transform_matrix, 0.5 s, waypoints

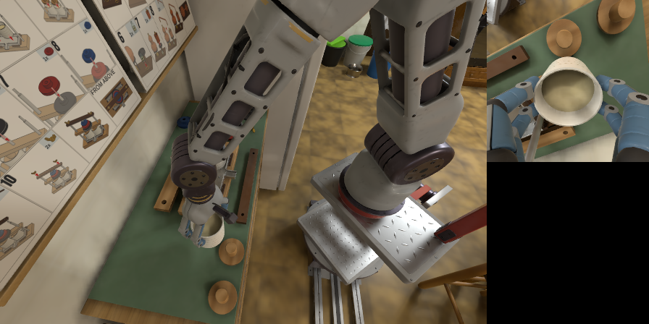R 707 -146 138, 5 1 -100, 89 45 5, 69, tips 19 -42 146, 18 43 146, -18 42 146, -18 -42 146. Base. Camera 742 97 688, -31 -53 -79, -86 51 0
matrix: -0.446 0.894 0.049 0.707 0.895 0.446 0.011 -0.146 -0.012 0.049 -0.999 0.138; gripper: 0.069; thumb: 0.019 -0.042 0.146; index: 0.018 0.043 0.146; middle: -0.018 0.042 0.146; ring: -0.018 -0.042 0.146
base: 0.000 0.000 0.000

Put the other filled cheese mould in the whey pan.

matrix: -0.242 0.968 0.059 0.610 0.970 0.242 0.013 -0.217 -0.001 0.060 -0.998 0.155; gripper: 0.055; thumb: 0.018 -0.005 0.136; index: 0.018 -0.011 0.126; middle: -0.018 -0.012 0.124; ring: -0.018 0.012 0.125
